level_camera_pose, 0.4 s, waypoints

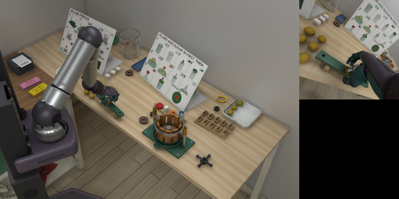R -210 1330 1400, 0 100 0, 76 0 65, 44, tips 15 17 124, 24 76 125, 6 76 125, -10 40 66, -22 40 59. Base. Camera 1391, 1 68 73, 100 -1 0
R447833600500600500576500565044t500500500i500500500m500500500r500500500l500500500 B500500500

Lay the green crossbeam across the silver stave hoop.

R447835600500600500576500565044t500499500r500500499l500500499
